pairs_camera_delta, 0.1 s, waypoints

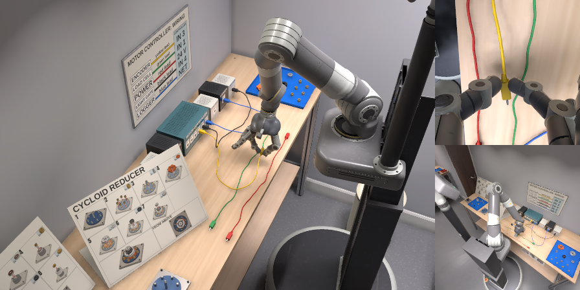R 174 19 1877, -8 76 64, -91 -33 27, 7, tips 0 -20 175, 30 103 174, 0 11 177, -30 95 176. Camera 1346, -1 -74 -68

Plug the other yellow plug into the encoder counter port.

position x=-18 y=+0 z=-10 rotation rx=-0.7 ry=-5.1 rz=-1.5 grip=-7 thumb thumb_x=+0 thumb_y=+18 thumb_z=-7 index index_x=+0 index_y=+5 index_z=-4 middle middle_x=+0 middle_y=-26 middle_z=-12 ring ring_x=+0 ring_y=+1 ring_z=-1
